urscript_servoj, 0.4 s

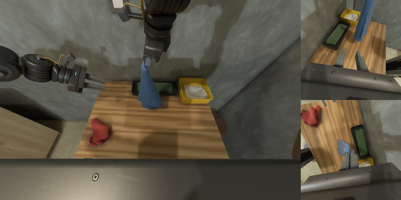R joints 132 8 -94 111 -69 19 113, 456 10 373, 30 19 -94, 95 -8 29, 2. L joints 105 71 -105 126 -34 18 73, 457 226 248, 20 -78 -60, -98 -18 -9, 30. Torso joints 718. Base. Head 0 55. Camera 122 1 602, 57 0 -82, 0 -100 0
servoj([2.3044, 0.1459, -1.6482, 1.9399, -1.2026, 0.3337, 1.9648]) # right
rq_move(251) # right
servoj([1.8296, 1.2346, -1.8337, 2.2074, -0.5957, 0.3210, 1.2797]) # left
rq_move(185) # left
set_torso([0.718])
set_base([0.000, 0.000, 0.0000])
set_head([0.0007, 0.9609])

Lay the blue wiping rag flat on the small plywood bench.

servoj([2.3805, 0.1048, -1.7178, 1.8685, -1.2328, 0.4590, 1.8454]) # right
servoj([1.6669, 1.2836, -1.8727, 2.2121, -0.3855, 0.3005, 1.2599]) # left
